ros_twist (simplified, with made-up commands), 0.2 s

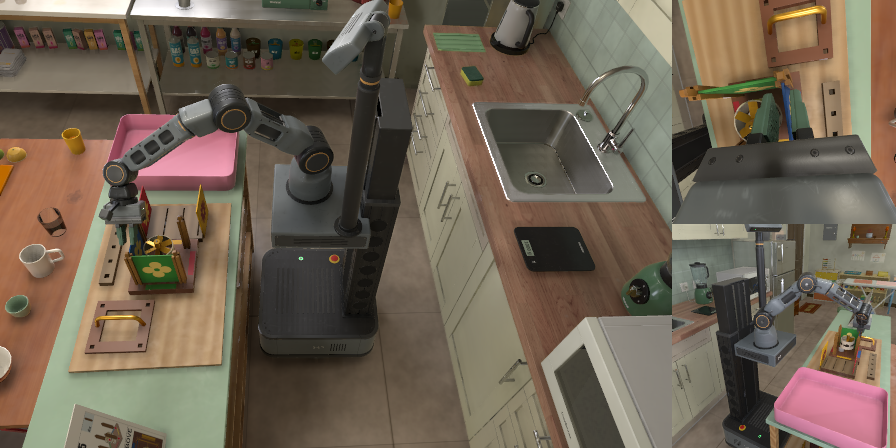R 566 287 196, -3 60 -80, 100 5 0, 18. Base. Camera 106 1133 1336, -8 -62 -78, -100 4 7

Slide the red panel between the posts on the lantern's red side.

twist: {linear: {x: 0.011, y: -0.104, z: 0.144}, angular: {x: 0.00, y: 0.00, z: 0.00}}
gripper: {position: 0.027}
cmd_vel: {linear: {x: 0.000, y: 0.000}, angular: {z: 0.00}}
